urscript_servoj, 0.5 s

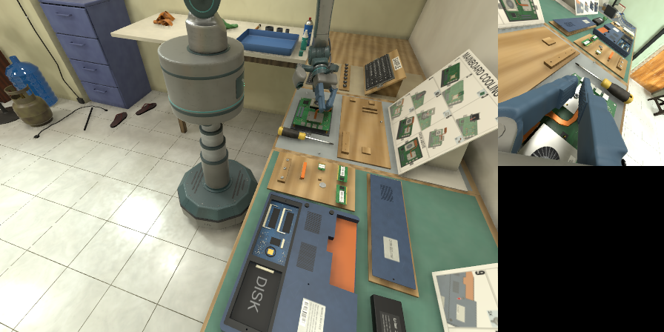R joints -11 59 115 -86 63 -15, 509 -136 890, 15 -88 -45, -96 -24 14, 7. Torso joints 274. Base. Camera 352 -940 1360, -11 69 -72, 99 17 2
servoj([-0.1841, 1.0356, 2.0050, -1.5061, 1.1027, -0.2650])
rq_move(234)
set_torso([0.274])
set_base([0.000, 0.000, 0.0000])

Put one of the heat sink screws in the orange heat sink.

servoj([-0.0889, 1.0691, 1.9487, -1.4680, 1.1122, -0.2857])
rq_move(242)
